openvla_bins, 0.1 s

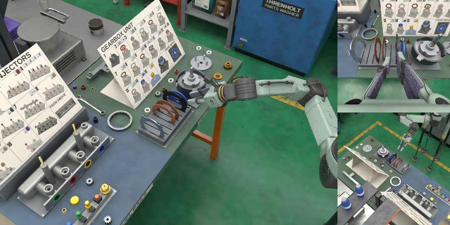R 96 -51 1344, -64 10 76, 54 -65 54, 15. Base. Camera 1143, -1 -64 -77

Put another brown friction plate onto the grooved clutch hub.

124 131 128 128 128 128 32 128 128 128
